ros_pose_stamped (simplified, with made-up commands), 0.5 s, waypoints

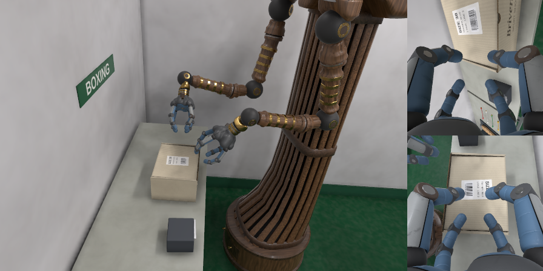R 637 5 1079, 15 69 -71, 60 -63 -49, 60, tips 0 -40 179, 39 0 178, 0 40 179, -39 0 179. L 554 200 1053, 66 -16 -73, -71 -45 -55, 69, tips 0 44 179, 44 0 179, 0 -45 179, -44 0 179. Base. Camera 811 1290 1827, -19 -83 -52, -98 19 6
right_pose: {position: {x: 0.6368, y: 0.0049, z: 1.0788}, orientation: {x: -0.884, y: -0.270, z: -0.185, w: 0.334}}
right_gripper: {position: 0.0596}
right_thumb: {thumb_x: 0.0000, thumb_y: -0.0396, thumb_z: 0.1791}
right_index: {index_x: 0.0393, index_y: -0.0005, index_z: 0.1785}
right_middle: {middle_x: 0.0000, middle_y: 0.0396, middle_z: 0.1788}
right_ring: {ring_x: -0.0393, ring_y: 0.0000, ring_z: 0.1785}
left_pose: {position: {x: 0.5540, y: 0.1997, z: 1.0525}, orientation: {x: -0.778, y: 0.510, z: -0.345, w: 0.125}}
left_gripper: {position: 0.0695}
left_thumb: {thumb_x: 0.0000, thumb_y: 0.0444, thumb_z: 0.1792}
left_index: {index_x: 0.0443, index_y: -0.0001, index_z: 0.1789}
left_middle: {middle_x: 0.0002, middle_y: -0.0447, middle_z: 0.1788}
left_ring: {ring_x: -0.0444, ring_y: -0.0005, ring_z: 0.1795}
base: {forward: 0.0000, left: 0.0000, turn_left: 0.000}

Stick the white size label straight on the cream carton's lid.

finished: true
